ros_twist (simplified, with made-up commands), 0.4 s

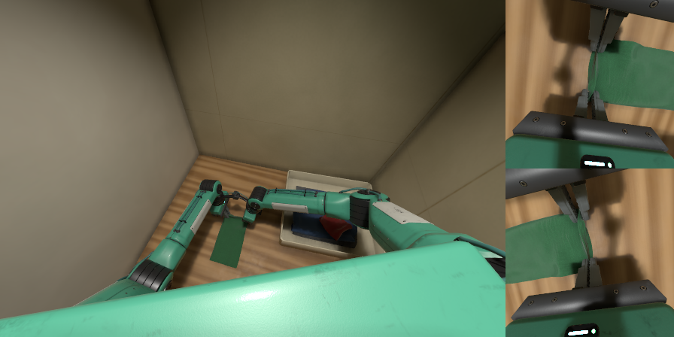R 504 -35 17, 4 28 -96, 91 -40 -7, 2. L 539 52 15, -14 -21 -97, -92 39 5, 9. Base. Head -9 52. Camera 130 -12 880, 61 -9 -79, -15 -99 0

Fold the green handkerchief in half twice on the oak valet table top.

right_twist: {linear: {x: -0.001, y: 0.000, z: 0.001}, angular: {x: -0.01, y: 0.00, z: 0.00}}
right_gripper: {position: 0.002}
left_twist: {linear: {x: -0.001, y: 0.000, z: -0.002}, angular: {x: 0.01, y: 0.00, z: 0.00}}
left_gripper: {position: 0.001}
cmd_vel: {linear: {x: 0.000, y: 0.000}, angular: {z: 0.000}}
head: {pan: 0.00, tilt: 0.00}
